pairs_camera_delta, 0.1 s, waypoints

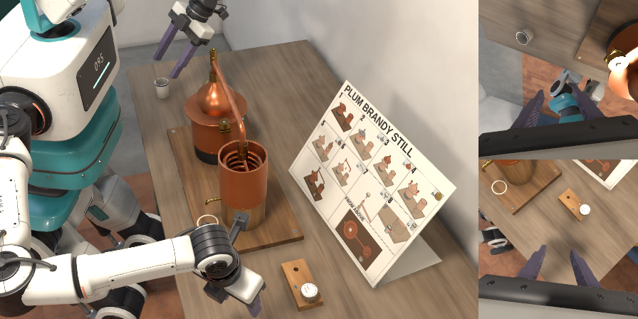R 3 276 1066, 18 53 83, 82 38 -43, 58. L -203 -263 1526, -53 71 47, 62 70 -35, 68. Base. Camera 1053, -1 -74 -67

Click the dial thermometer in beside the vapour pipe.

R: position x=+0 y=+0 z=+0 | L: position x=+37 y=+5 z=+41 rotation rx=-4.7 ry=+7.3 rz=+1.0 | base forward=+0 left=+0 turn_left=+0.0
